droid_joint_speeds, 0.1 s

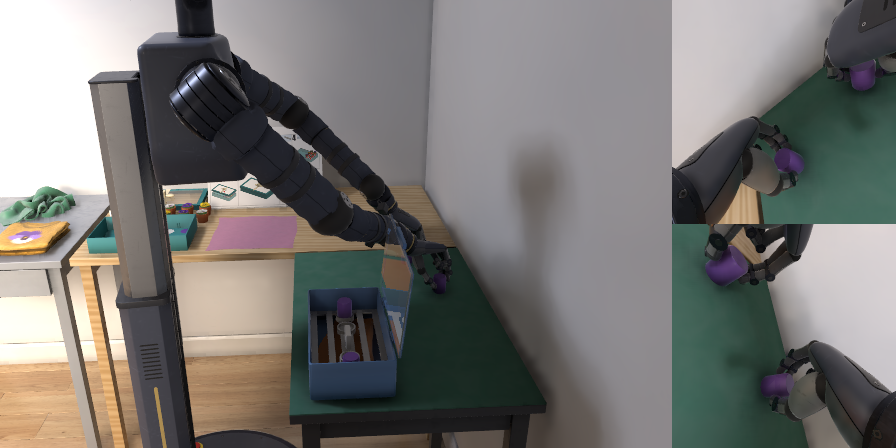R joints 40 -9 -78 39 -20 -43 54, 607 73 33, 37 -30 -88, 83 53 17, 30, tips 15 22 125, 24 67 125, 6 67 126, -10 40 66, -22 39 60. L joints 53 42 -97 73 26 -28 67, 576 258 35, 0 0 -100, -99 13 1, 29, tips 15 -23 125, 24 -68 125, 6 -68 126, -10 -40 66, -21 -39 60. Torso joints 858. Base. Camera 102 -1249 765, 16 91 -38, 98 -18 -1

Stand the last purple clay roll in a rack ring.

[0.00, 0.02, 0.01, 0.05, 0.02, -0.03, -0.03, 0.86, 0.005, 0.032, -0.012, 0.000, -0.015, -0.008, 0.000, -0.015, -0.008, 0.000, 0.000, 0.000, 0.000, 0.000, 0.000, 0.01, 0.01, 0.00, 0.02, 0.01, -0.01, -0.01, 0.86, 0.005, -0.066, -0.014, 0.000, 0.000, 0.000, -0.003, 0.036, -0.010, 0.000, 0.000, -0.014, -0.003, -0.001, -0.021, 0.000, 0.000, 0.000, 0.00]
